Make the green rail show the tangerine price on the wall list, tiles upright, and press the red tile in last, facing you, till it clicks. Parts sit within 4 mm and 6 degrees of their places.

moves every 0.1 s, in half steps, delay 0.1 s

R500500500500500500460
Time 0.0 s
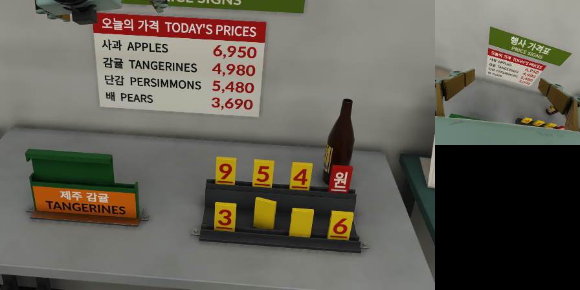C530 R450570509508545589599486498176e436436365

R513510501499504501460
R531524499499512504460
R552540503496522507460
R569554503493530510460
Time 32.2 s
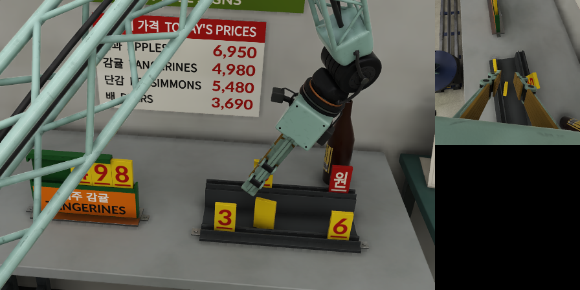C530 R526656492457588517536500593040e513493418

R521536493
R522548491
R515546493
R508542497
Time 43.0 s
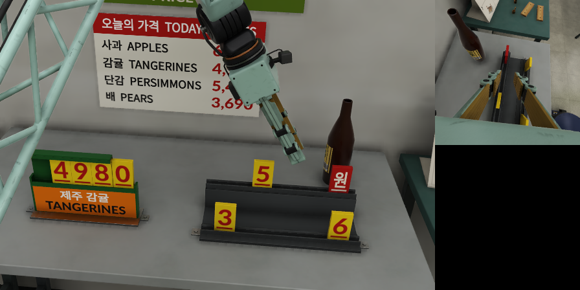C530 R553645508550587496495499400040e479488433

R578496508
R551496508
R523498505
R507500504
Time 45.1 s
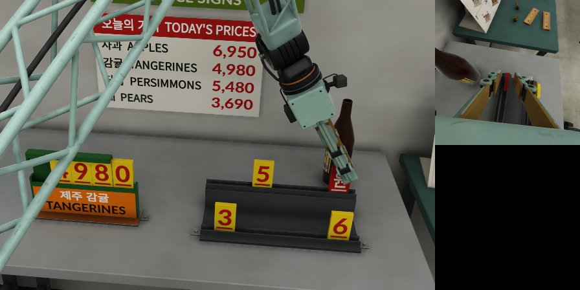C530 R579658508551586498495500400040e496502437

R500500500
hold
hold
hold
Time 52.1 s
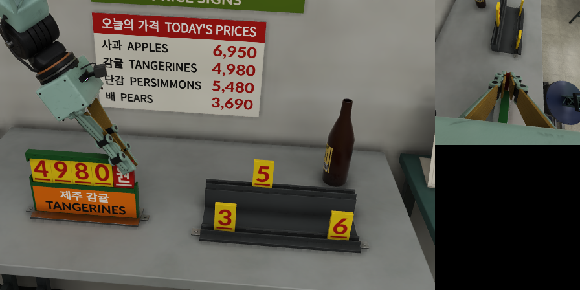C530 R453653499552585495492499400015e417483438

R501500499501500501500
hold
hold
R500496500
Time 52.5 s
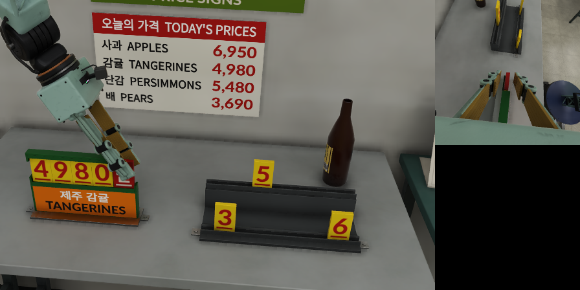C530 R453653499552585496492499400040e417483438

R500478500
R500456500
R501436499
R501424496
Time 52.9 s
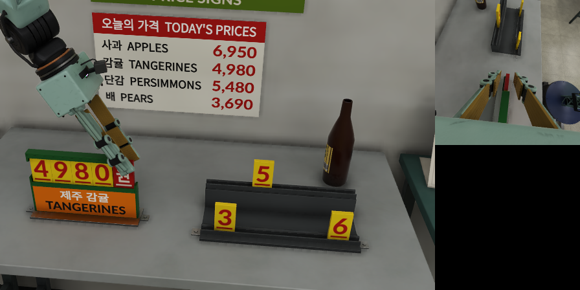C530 R453647499552586496492500400040e418477432

R505418489
R510422481
R511442483
R508462489
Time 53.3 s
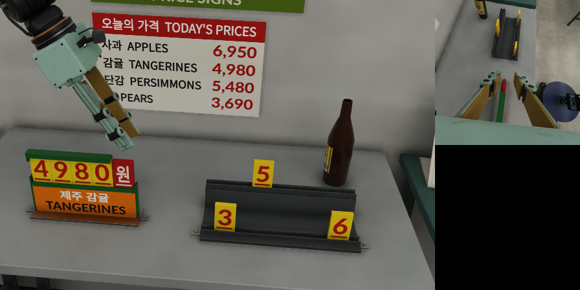C530 R455629496551586497493500400040e420467422

R504482493
hold
hold
hold
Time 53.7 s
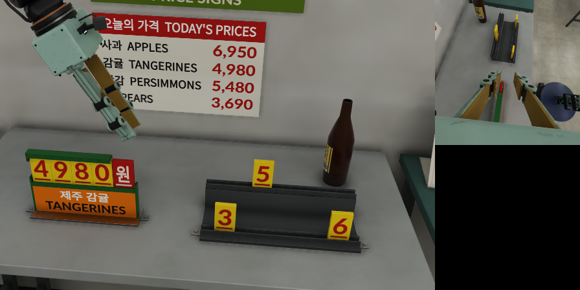C530 R455626495551586496492500400040e421466420

hold
hold
hold
hold
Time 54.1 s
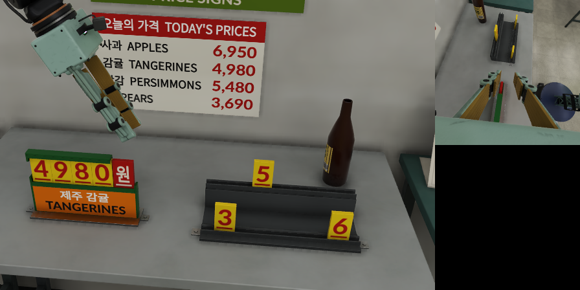C530 R455626495552586496492499400040e420466420

hold
hold
hold
hold
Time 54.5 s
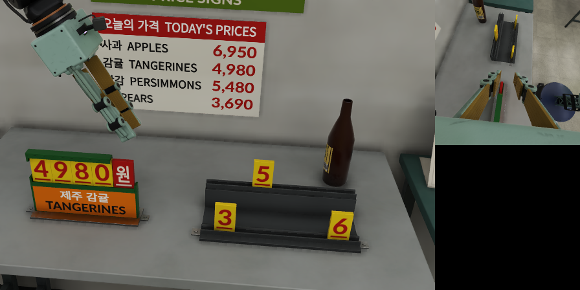C530 R455626495552586496492499400040e420466420

done
